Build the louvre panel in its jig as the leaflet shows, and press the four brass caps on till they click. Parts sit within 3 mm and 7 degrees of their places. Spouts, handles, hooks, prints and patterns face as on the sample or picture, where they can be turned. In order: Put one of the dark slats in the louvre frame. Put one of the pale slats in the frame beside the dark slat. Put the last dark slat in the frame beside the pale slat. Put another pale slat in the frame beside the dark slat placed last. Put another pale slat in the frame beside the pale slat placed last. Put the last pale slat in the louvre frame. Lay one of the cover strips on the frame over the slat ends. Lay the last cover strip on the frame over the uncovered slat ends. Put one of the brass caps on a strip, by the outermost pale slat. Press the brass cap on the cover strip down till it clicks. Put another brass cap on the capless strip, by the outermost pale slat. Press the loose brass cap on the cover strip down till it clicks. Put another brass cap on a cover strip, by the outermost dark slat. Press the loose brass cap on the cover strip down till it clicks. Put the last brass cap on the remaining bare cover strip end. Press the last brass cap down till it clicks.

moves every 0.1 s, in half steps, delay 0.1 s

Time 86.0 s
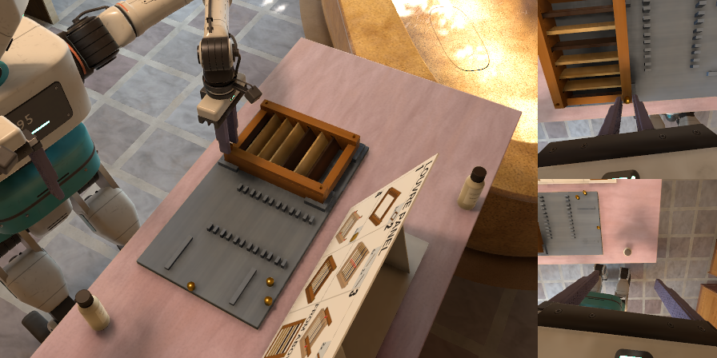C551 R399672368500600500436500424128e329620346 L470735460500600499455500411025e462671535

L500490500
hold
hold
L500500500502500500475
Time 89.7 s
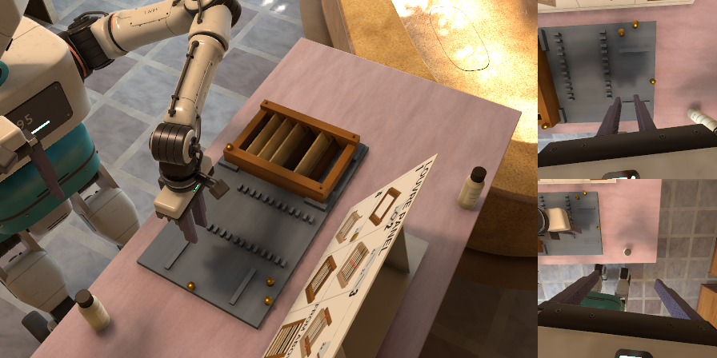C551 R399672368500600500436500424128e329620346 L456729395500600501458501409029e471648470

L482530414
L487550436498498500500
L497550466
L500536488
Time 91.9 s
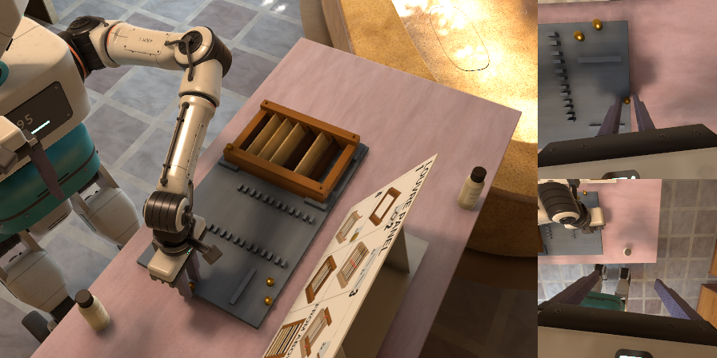C551 R399672368500600500436500424128e329620346 L453748378500600500459500409017e466659448

hold
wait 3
L500488500
L500470500
L502442504
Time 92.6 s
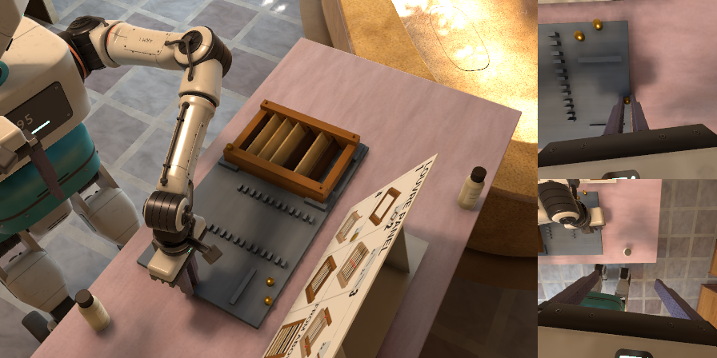C551 R399672368500600500436500424128e329620346 L453747378500600500459500409015e466659449

L506424514
L513422538e505456546
L521434564
L526458585
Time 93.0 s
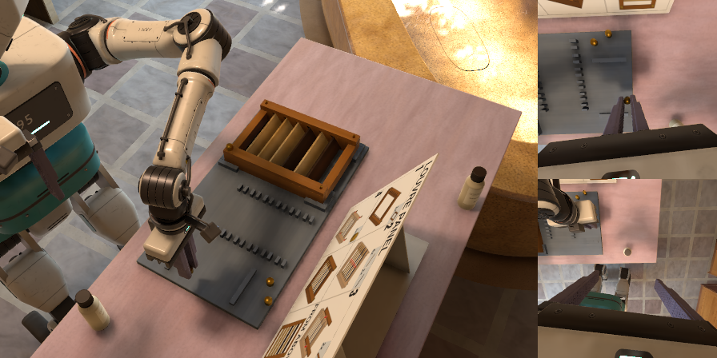C551 R399672368500600500436500424128e329620346 L454733381500600500458500409015e466652455

L532482597
L534494601e522494598
L534498601e514498598
L532498601e510506600
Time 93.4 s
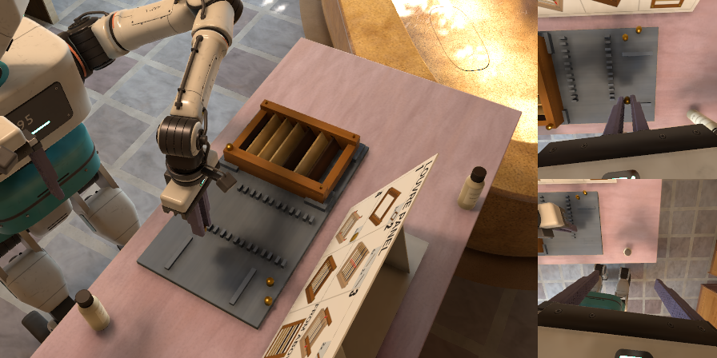C551 R399672368500600500436500423128e329620346 L461727402500600499459499409015e472648476

L534498601e504514600
L534496601e498518600
L532498601e492524600
L534498601
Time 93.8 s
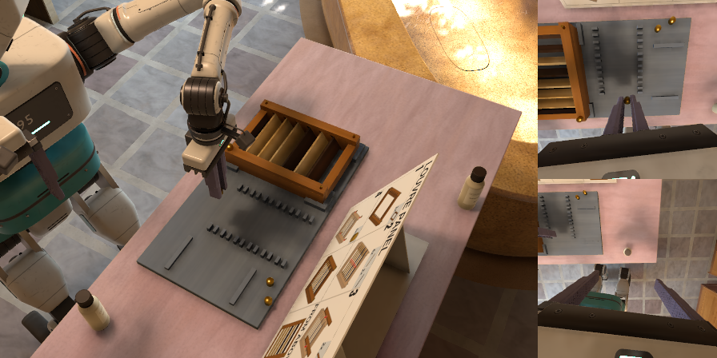C551 R399672368500600500436500424128e329620346 L468726424500600499459499409015e473651499

L534498601
L534498601
L534496601
L534496601
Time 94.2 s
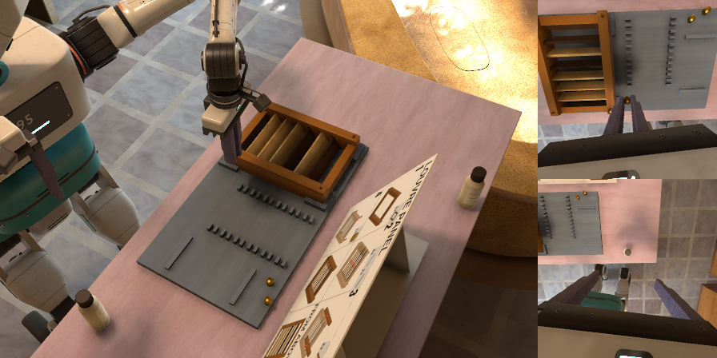C551 R399672368500600500436500424128e329620346 L475726445500600499458499409015e468660521

L534496601
L534498601
L536496601
L536496601
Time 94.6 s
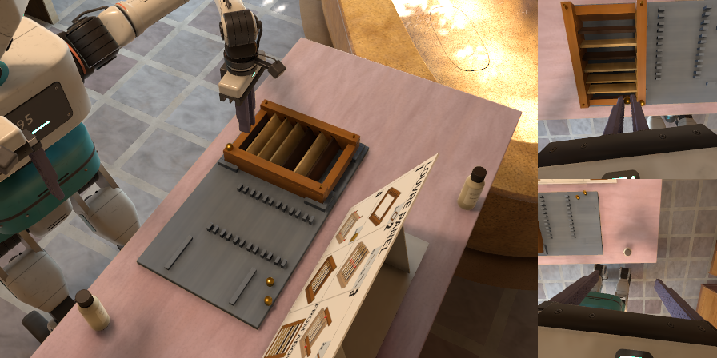C551 R399672368500600500436500424128e329620346 L482725467500600499458499409015e460673538

L534498601
L532504595
L529510581
L519518550
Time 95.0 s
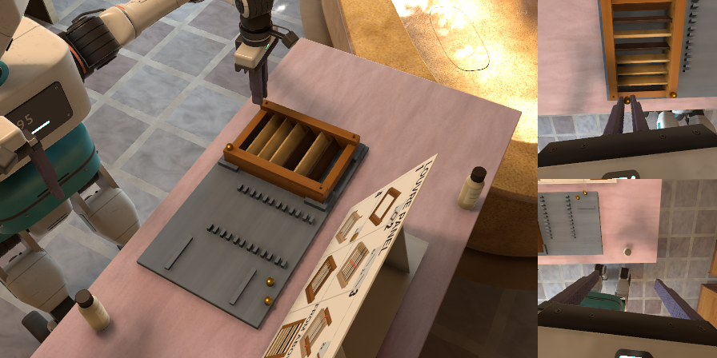C551 R399672368500600500436500424128e329620346 L489725489500600499458499409015e450685547

L510522522
L504516506
hold
hold
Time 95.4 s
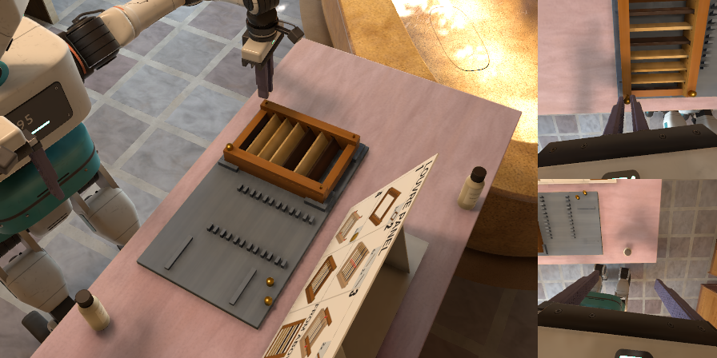C551 R399672368500600500436500424128e329620346 L492729496500600500458500409015e447688550

hold
hold
L500512500
L500522500
L500524500
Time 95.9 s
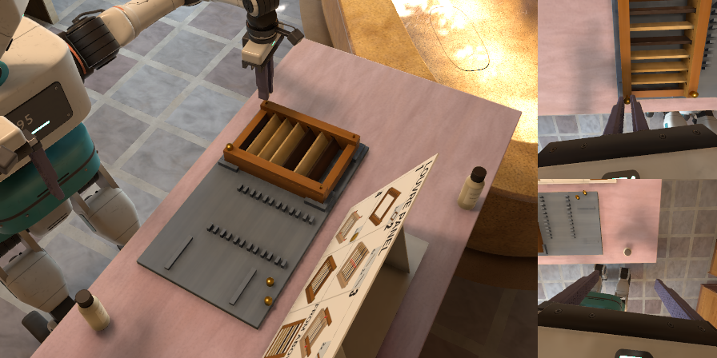C551 R399672368500600500436500424128e329620346 L492731496500600500458500409015e446688550

L500522500
L500520500
L500516500e498508500
L500510500e498510500
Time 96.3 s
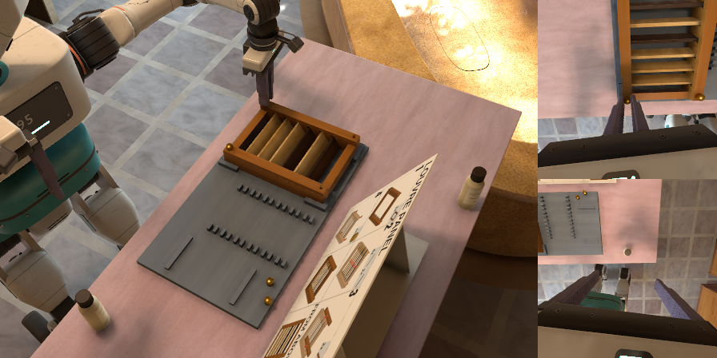C551 R399672368500600500436500424128e329620346 L492736496500600500458500409015e445689550

hold
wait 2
L500502500500500500510
hold
hold
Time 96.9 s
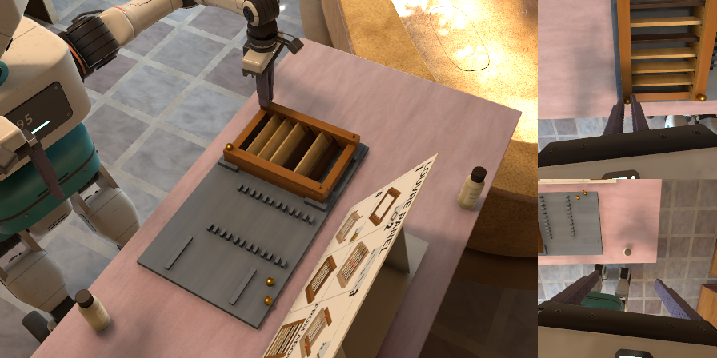C551 R399672368500600500436500424128e329620346 L492736496500600500458500409015e445690550

hold
hold
hold
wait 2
L500492500
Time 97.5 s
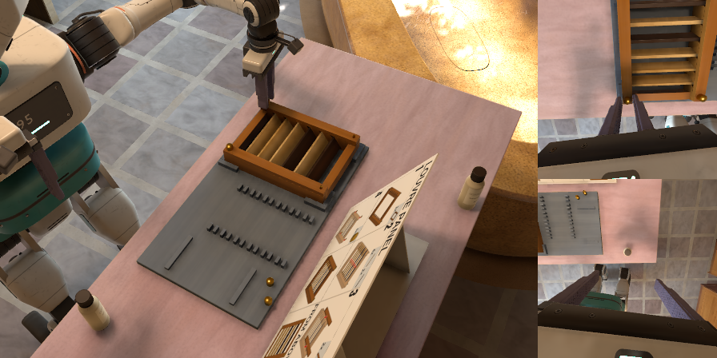C551 R399672368500600500436500424128e329620346 L492736496500600500458500409025e445690550

L500484500
L500482500
L500484500
L500490500
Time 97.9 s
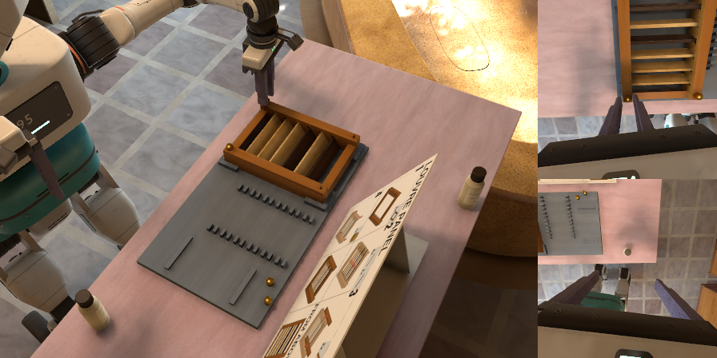C551 R399672368500600500436500424128e329620346 L492733496500600500458500409025e445689550

L500496500
hold
L500500500500500500475
hold
hold
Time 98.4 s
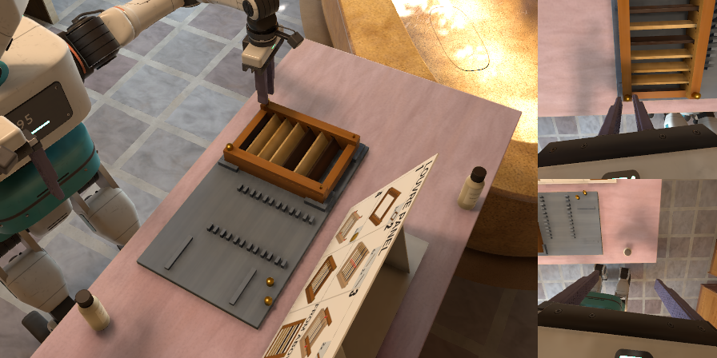C551 R399672368500600500436500424128e329620346 L492732496500600500458500409025e446689550

hold
hold
L500506500
L500512500
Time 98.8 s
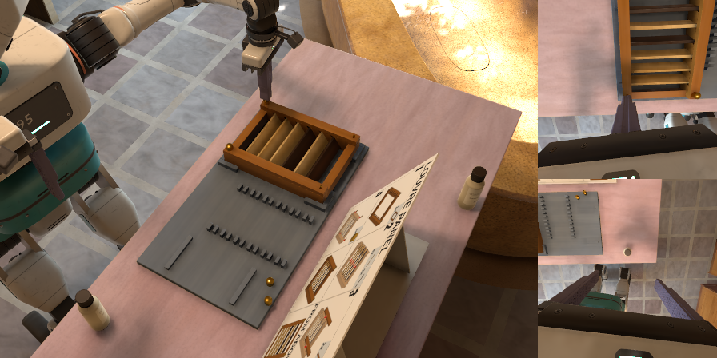C551 R399672368500600500436500424128e329620346 L492732496500600500458500409000e446689550

L500510500
hold
hold
L500508500
L500514500
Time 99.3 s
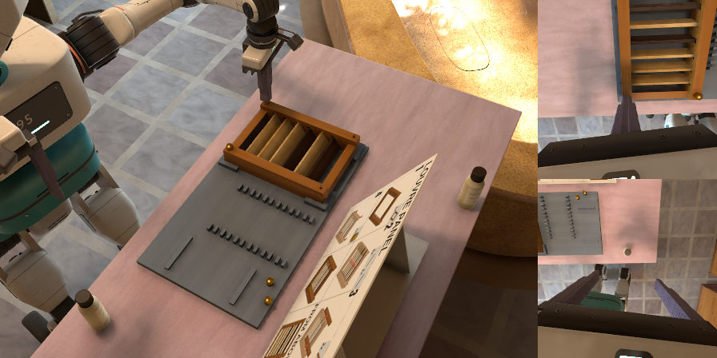C551 R399672368500600500436500424128e329620346 L492734496500600500458500409000e445689550

L500522500
L500530500500500502500
L500536500
L500540502
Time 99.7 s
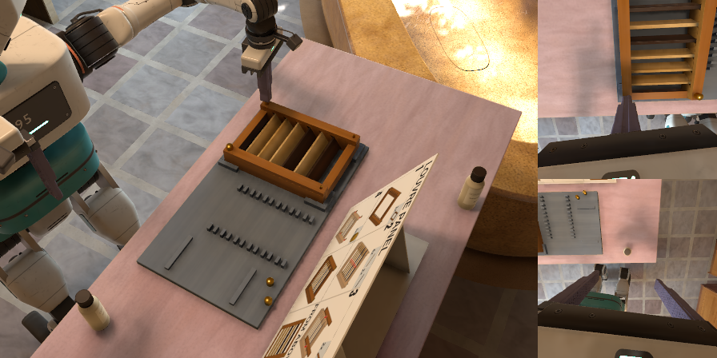C551 R399672368500600500436500423128e329620346 L492734496501600500458501409000e445689550

L500542502
L500540500
hold
hold
L500526500
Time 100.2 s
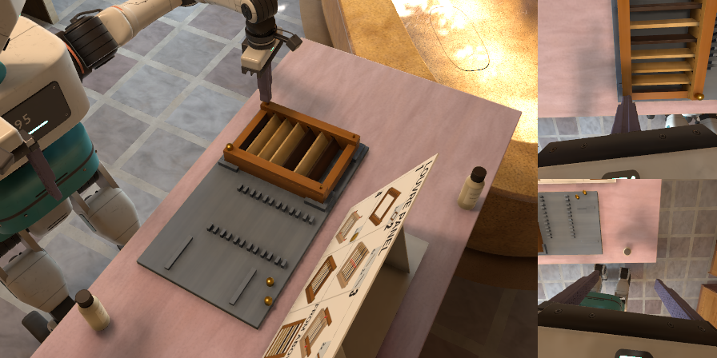C551 R398672368500600500436500424128e329620346 L492734496502600500458501409000e445689550

L500510498500500504529
L500482484
L501458464
L499462432498498498500
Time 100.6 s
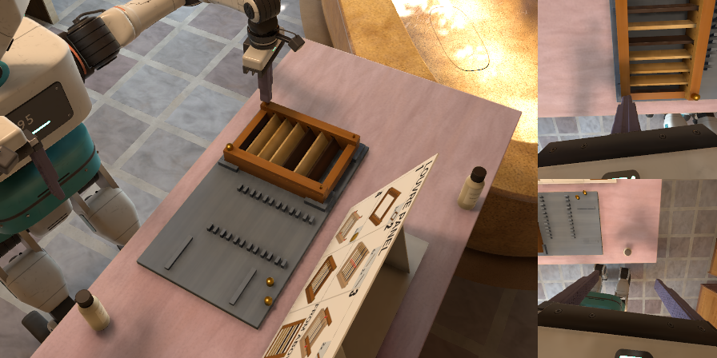C551 R399672368500600500436500424128e329620346 L492731493500600501458500409002e447688549

L500486404
L502500392500498500500
L502502392
L500502392498496500500e549438431
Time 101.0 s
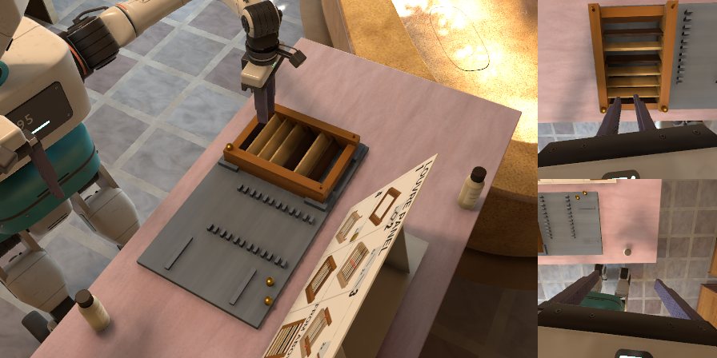C551 R399672368500600500436500424128e329620346 L492728473500600501460501408029e458676540

L500502392
L502500392
L502502390498498500500
L502502390
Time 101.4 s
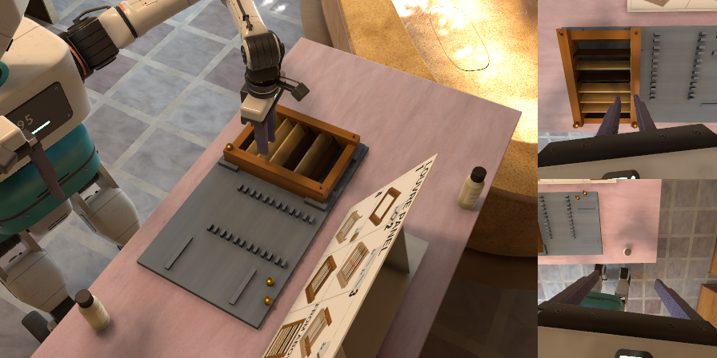C551 R399672368500600500436500424128e329620346 L492728450500600501461501408029e468664523

L502500392498498500500
L500500392e520474400
L500502390498498498500e512476400
L502502392498496498500
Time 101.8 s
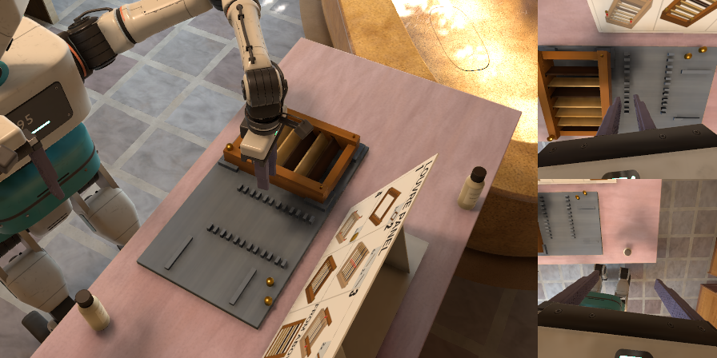C551 R399672368500600500436500424128e329620346 L492729426499600501463501407029e474657501

L502502392
L502502392498498500500
L500502392
L502502394498498498500
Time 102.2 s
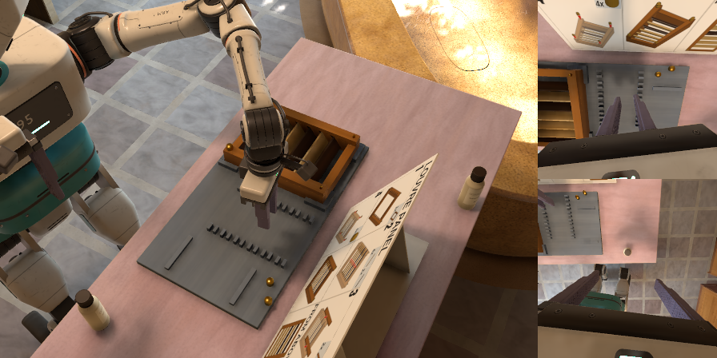C551 R399672368500600500436500424128e329620346 L492729402499600501465500406029e475656477

L502506398498498498500e472514393
L502528414e472522409
L501548438498498498500
L505550468
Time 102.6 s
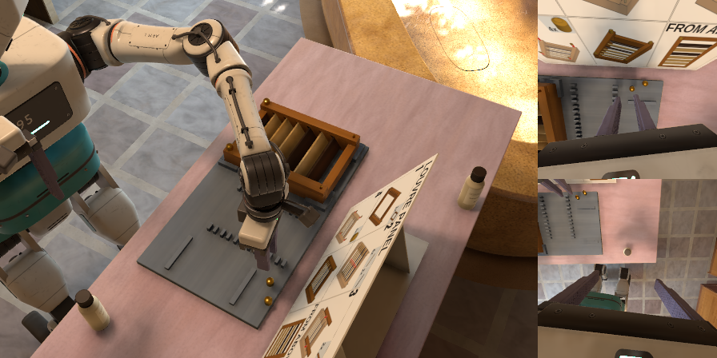C551 R399672368500600500436500424128e329620346 L492733382499600500466500406029e469660454

L504536490
L502518500
hold
hold
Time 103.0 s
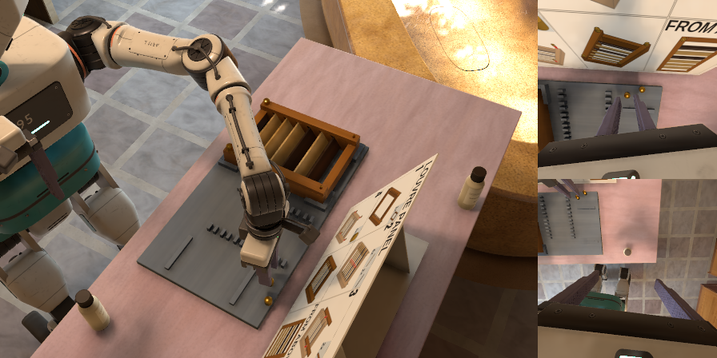C551 R399672368500600500436500424128e329620346 L492740379500600500467500406029e468665450

hold
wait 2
L500508498
L500516498
L500528498
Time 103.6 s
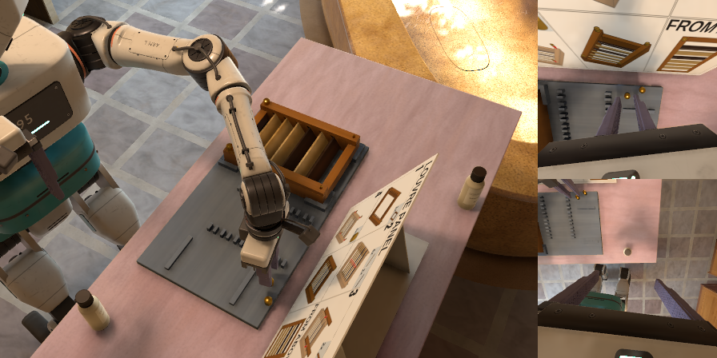C551 R399672368500600500436500424128e329620346 L492741379500600500467500406029e469665450

L502534500
L500532500
L500522500
L500510500
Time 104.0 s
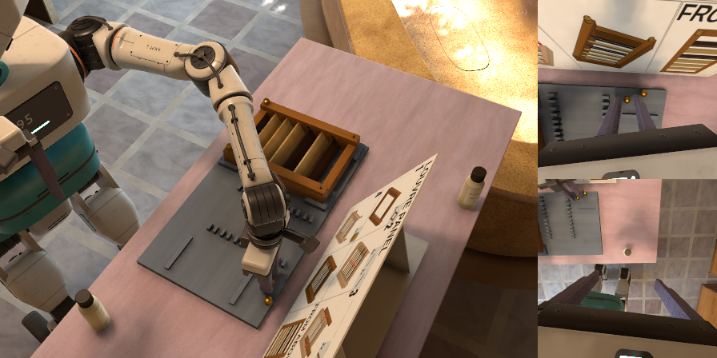C551 R399672368500600500436500424128e329620346 L493747379500600500467500406029e469669450

hold
hold
L500500500500500500471
hold
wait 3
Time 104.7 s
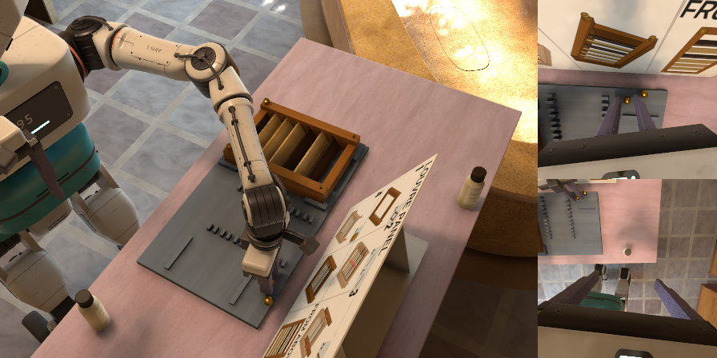C551 R399672368500600500436500424128e329620346 L493748379500600500467500406023e469669450

hold
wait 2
L500486500
L500468500
L504440506e496464504
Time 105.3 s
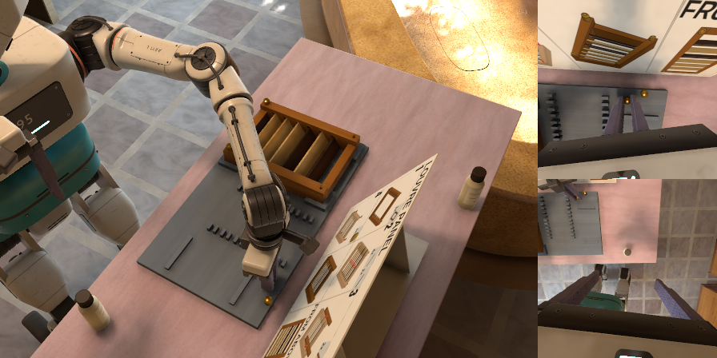C551 R399672368500600500436500424128e329620346 L493747379500600500467500406015e469669450

L508420514
L521420538
L535434563
L547458581
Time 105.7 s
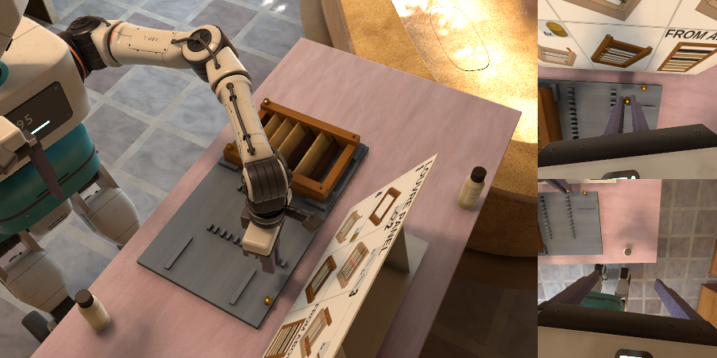C551 R399672368500600500436500424128e329620346 L495732383501600500467500406015e469661454

L552480591e523486572
L552492595e519490574
L552492595e515496574
L554492595e513502570
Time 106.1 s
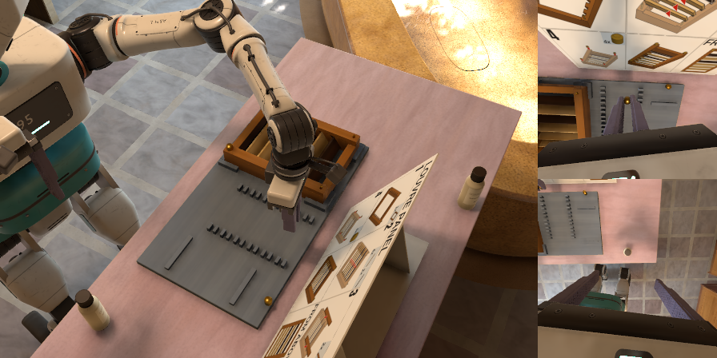C551 R399672368500600500436500424128e329620346 L506726402500600499467499406015e474657471

L554494595e509502566
L550500589
L543508577
L527518549
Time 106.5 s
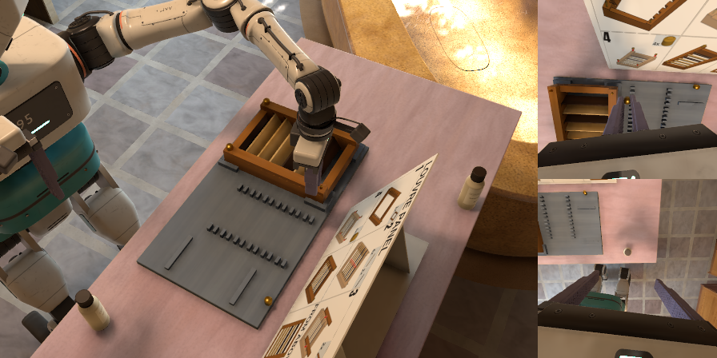C551 R399672368500600500436500424128e329620346 L517725422500600499467499406015e476658486

L512524520
L504518504
hold
hold
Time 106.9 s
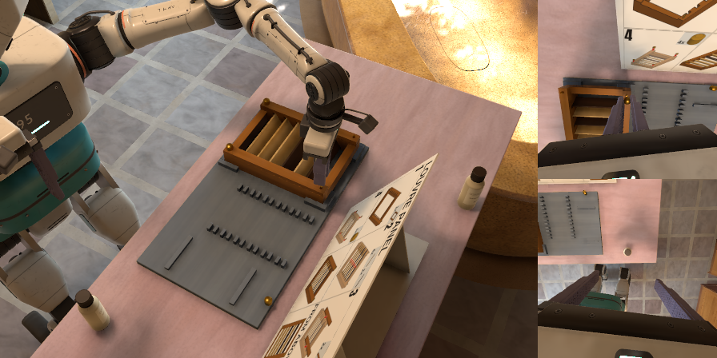C551 R399672368500600500436500424128e329620346 L521729429500600500467500406015e477660490

hold
L500510500
L500522502
L502526502
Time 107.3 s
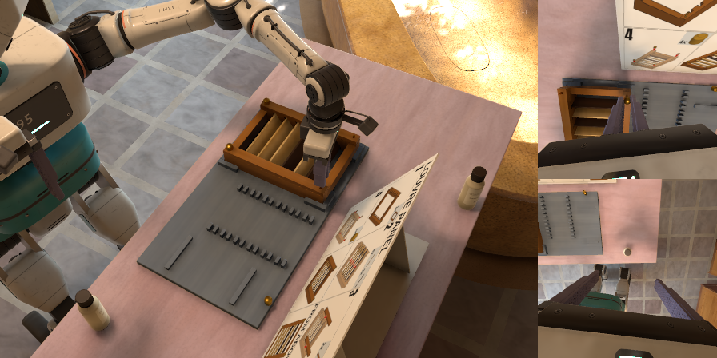C551 R399672368500600500436500424128e329620346 L521731429500600500467500406015e477661490

L502524502
L500520500
L500516500
L500510500
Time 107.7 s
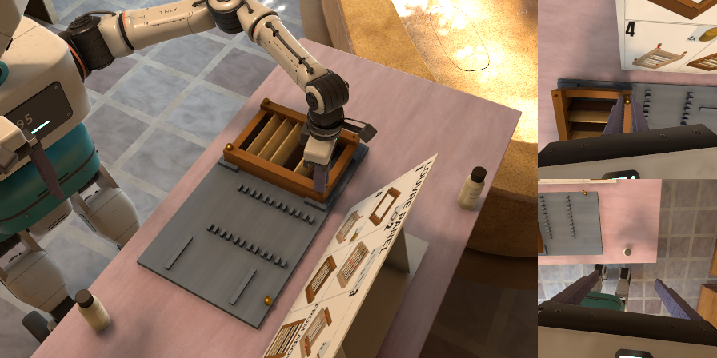C551 R399672368500600500436500424128e329620346 L521735429500600500467500406015e477663490

hold
hold
L500502500500500500510
hold
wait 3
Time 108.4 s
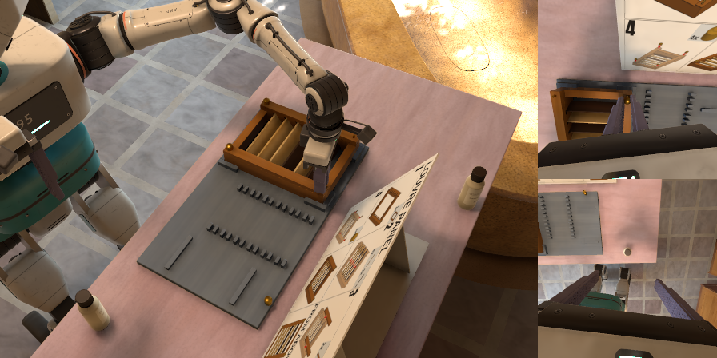C551 R399672368500600500436500424128e329620346 L521736429500600500467500406019e477664491

hold
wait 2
L500492500
L500484500
L500480500e498486494
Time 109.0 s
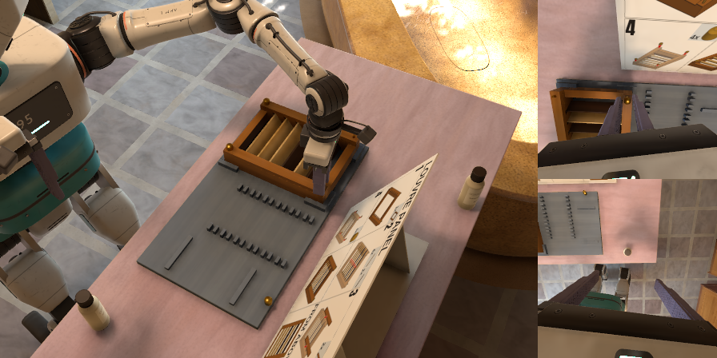C551 R399672368500600500436500424128e329620346 L521736429500600500467500406025e477663491

L500482498
L500490500
hold
hold
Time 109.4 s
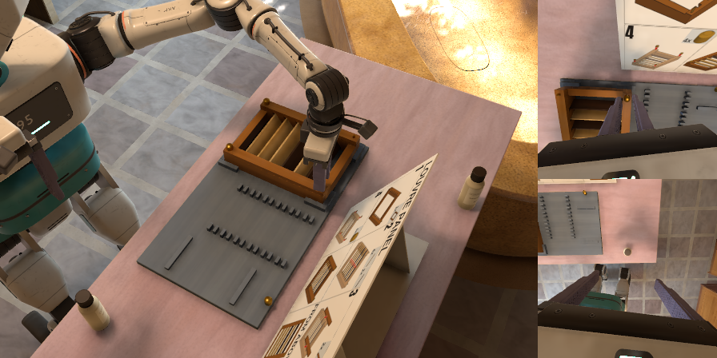C551 R399672368500600500436500424128e329620346 L521732429500600500467500406025e477661490

L500500500500500500475
hold
hold
hold
hold
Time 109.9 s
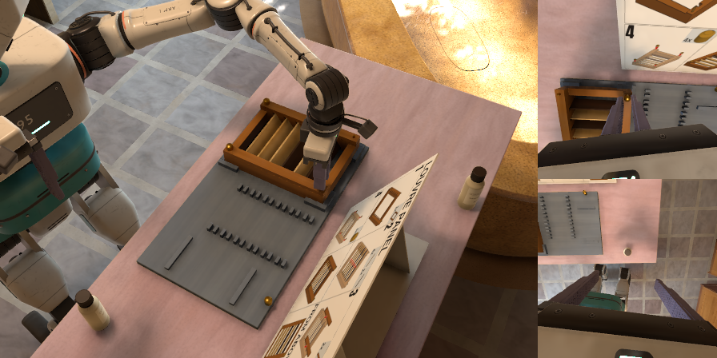C551 R399672368500600500436500424128e329620346 L521732429500600500467500406007e477661490

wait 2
L500502500
L500506500
L500510500
L500508500
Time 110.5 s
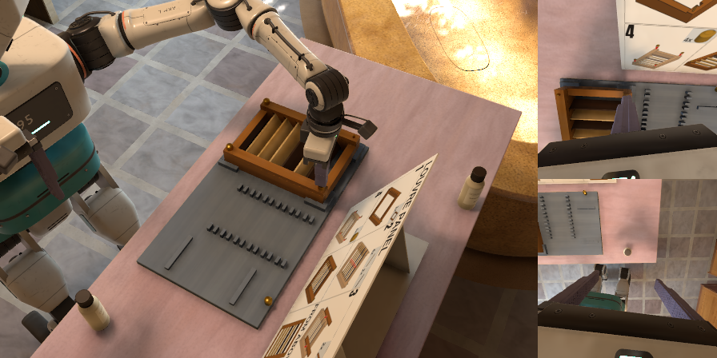C551 R399672368500600500436500424128e329620346 L521733429500600500467500406000e477662490

L500504500
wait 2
L500512500
L500520500
L500532500502500502500
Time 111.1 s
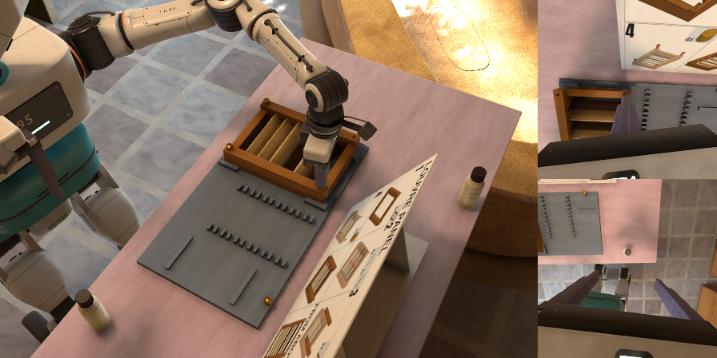C551 R399672368500600500436500424128e329620346 L521734429501600499467500406000e477662490

L500542500
L500550502
L500556502
hold
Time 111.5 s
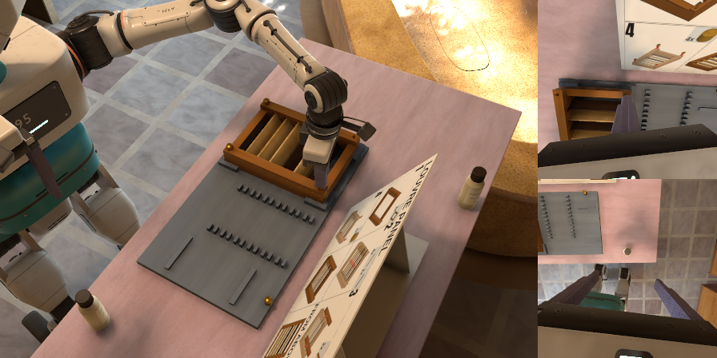C551 R398672368500600500436500423128e329620346 L521734429501600499467500406000e477663490

hold
L500558502
hold
L502554502
L502544502
L500526500502500502529
